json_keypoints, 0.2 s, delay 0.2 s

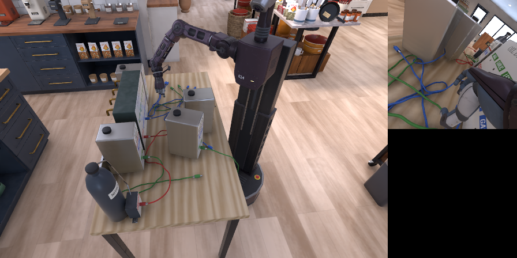R 251 -496 998, -9 10 -99, 71 71 0, 36, tips 13 5 97, 13 71 96, 5 37 62, -8 34 56, -18 33 50. Base. Camera 1017 378 1830, -54 -44 -71, -63 78 0
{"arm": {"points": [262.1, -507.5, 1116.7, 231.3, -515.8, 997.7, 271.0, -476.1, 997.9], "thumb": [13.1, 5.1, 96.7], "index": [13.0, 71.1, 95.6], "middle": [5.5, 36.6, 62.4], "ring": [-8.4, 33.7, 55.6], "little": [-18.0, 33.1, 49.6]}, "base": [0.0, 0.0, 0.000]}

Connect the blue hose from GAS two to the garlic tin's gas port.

{"arm": {"points": [303.9, -466.0, 1082.2, 286.3, -480.2, 962.5, 307.5, -443.4, 962.5], "thumb": [13.3, 15.3, 90.4], "index": [13.5, 62.9, 90.9], "middle": [5.5, 36.5, 61.7], "ring": [-8.4, 33.7, 55.0], "little": [-18.0, 33.2, 49.4]}}
